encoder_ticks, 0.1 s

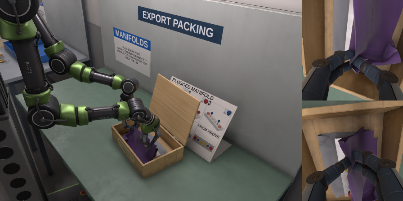R joints 9 -8 94 12 -48 160, 471 -264 98, -1 0 -100, -99 -11 1, 0, tips 0 -9 145, 12 6 146, -12 5 146. L joints -40 17 65 19 -94 44, 455 -110 98, 31 -5 -95, -94 -13 -31, 0, tips 0 8 145, 12 -5 147, -12 -6 146. Torso joints 841. Base. Camera 102 -1004 871, 38 75 -54, 90 -45 1
2145,1959,3112,2188,1504,3869,0,0,-9,145,12,6,146,-12,5,146,1593,2247,2782,2266,977,2553,0,0,8,145,12,-5,147,-12,-6,146,841,0,0,2048

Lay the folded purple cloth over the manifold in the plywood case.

2132,2015,3010,2190,1559,3872,0,0,13,133,12,-10,138,-12,-12,138,1623,2313,2637,2258,1044,2500,0,0,-14,132,12,15,136,-12,11,137,841,0,0,2048
